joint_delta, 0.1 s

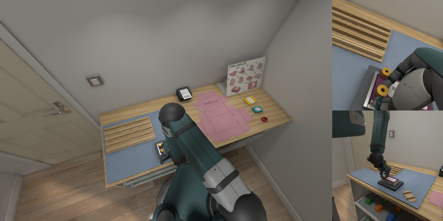R joints -59 78 124 -64 31, 230 345 73, -19 29 -94, 82 57 1, 10, tips 16 30 123, 15 65 125, 7 45 63. Torso joints 905. Base. Head 26 57. Camera 3 204 1024, 48 24 -84, 44 -90 0

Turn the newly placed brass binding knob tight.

R480458496589246501t500499500i500500500m500500500 B500500500 E499500
